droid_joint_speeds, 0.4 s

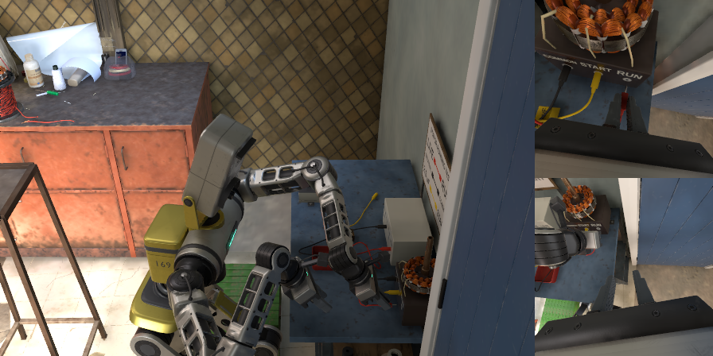R joints 89 60 -43 124 -87 101 37, 400 -216 1004, 52 24 -82, 42 -91 0, 31. L joints 112 0 -112 81 -102 72 94, 549 -37 840, 58 10 -81, 17 -99 0, 11. Torso joints 228. Base. Camera 521 -1236 2090, -19 80 -57, 98 21 -4

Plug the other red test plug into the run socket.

[0.00, 0.00, 0.00, 0.00, 0.00, 0.00, 0.00, 0.72, -0.02, 0.00, -0.01, 0.00, -0.02, -0.01, 0.01, 1.00, 0.000, 0.000, 0.000, 0.000]
